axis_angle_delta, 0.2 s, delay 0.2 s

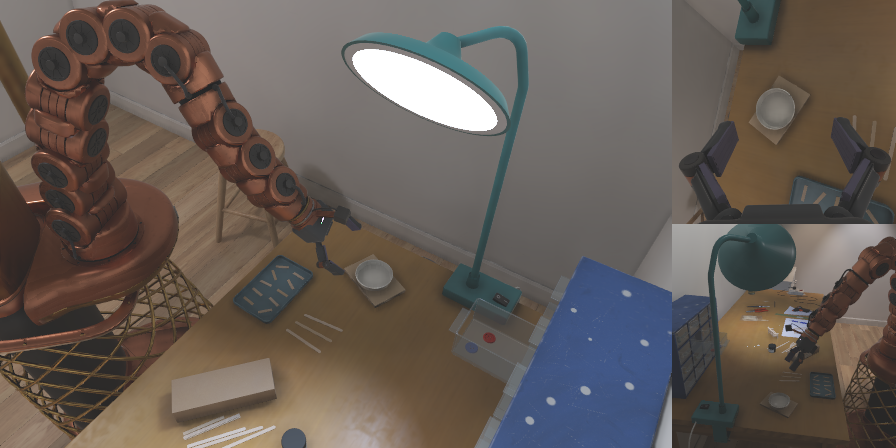R 582 -179 151, 61 -11 -78, -49 -83 -27, 96. Camera 462 -867 928, 10 70 -71, 99 -17 -3

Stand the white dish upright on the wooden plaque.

done
